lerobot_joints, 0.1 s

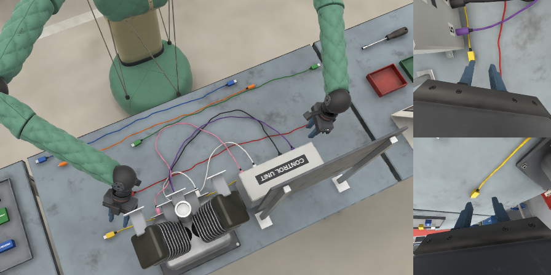R joints 100 43 -116 86 -118 72 -84, 974 -390 961, 41 -40 -82, 70 72 0, 44. L joints 95 48 -104 72 110 -72 89, 950 408 966, 5 -27 -96, -93 33 -14, 32. Torso joints 679. Base. Camera 1294 -197 2401, -31 15 -94, 41 91 1
{"right_j1.pos": 100.4, "right_j2.pos": 42.8, "right_j3.pos": -115.7, "right_j4.pos": 85.8, "right_j5.pos": -117.8, "right_j6.pos": 71.7, "right_j7.pos": -84.0, "right_grip.pos": 40, "left_j1.pos": 94.6, "left_j2.pos": 48.1, "left_j3.pos": -103.8, "left_j4.pos": 71.9, "left_j5.pos": 109.7, "left_j6.pos": -72.0, "left_j7.pos": 89.5, "left_grip.pos": 29, "t1.pos": 679.0, "forward.pos": 0.0, "left.pos": 0.0, "turn_left.pos": 0.0}

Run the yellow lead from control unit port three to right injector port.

{"right_j1.pos": 99.1, "right_j2.pos": 42.3, "right_j3.pos": -115.8, "right_j4.pos": 82.8, "right_j5.pos": -117.6, "right_j6.pos": 72.3, "right_j7.pos": -82.0, "right_grip.pos": 40, "left_j1.pos": 92.4, "left_j2.pos": 47.4, "left_j3.pos": -102.8, "left_j4.pos": 69.7, "left_j5.pos": 112.8, "left_j6.pos": -68.0, "left_j7.pos": 94.1, "left_grip.pos": 29, "t1.pos": 679.6, "forward.pos": 0.0, "left.pos": 0.0, "turn_left.pos": 0.0}
